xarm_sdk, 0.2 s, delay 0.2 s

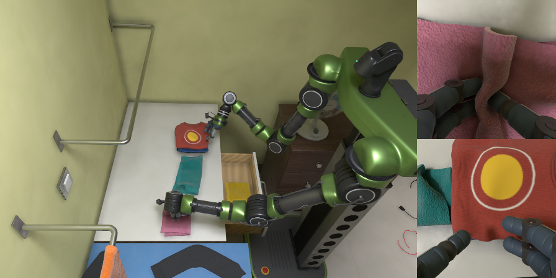R 515 -387 902, 47 0 -88, 0 -100 0, 32, tips 0 -25 145, 12 24 146, -12 24 146. L 673 44 804, 0 0 -100, 0 -100 0, 4, tips 0 8 145, 12 -12 146, -12 -12 146. Base. Camera 596 730 2075, -5 -68 -73, -100 2 5
right.set_servo_cartesian([515.4, -387.4, 901.8, -179.8, -27.9, -0.3])
right.set_gripper_position(212)
right.move_thumb(0.0, -24.7, 145.2)
right.move_index(11.5, 24.0, 146.4)
right.move_middle(-11.5, 23.8, 146.5)
left.set_servo_cartesian([672.9, 43.5, 803.8, 179.8, 0.0, 0.0])
left.set_gripper_position(24)
left.move_thumb(0.0, 8.4, 145.3)
left.move_index(11.5, -12.3, 146.4)
left.move_middle(-11.5, -12.0, 146.3)
base.move(0.0, 0.0, 0.0)

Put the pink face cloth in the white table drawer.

right.set_servo_cartesian([515.3, -387.3, 901.9, -179.8, -27.9, -0.3])
right.set_gripper_position(218)
right.move_thumb(0.0, -24.5, 145.5)
right.move_index(11.5, 24.7, 146.3)
right.move_middle(-11.5, 24.4, 146.5)
left.set_servo_cartesian([672.6, 43.3, 831.7, 179.8, -1.0, -0.4])
left.set_gripper_position(0)
left.move_thumb(0.0, -24.0, 123.8)
left.move_index(11.5, 13.3, 133.7)
left.move_middle(-11.5, 13.7, 133.5)
base.move(0.2, 0.0, 0.0)
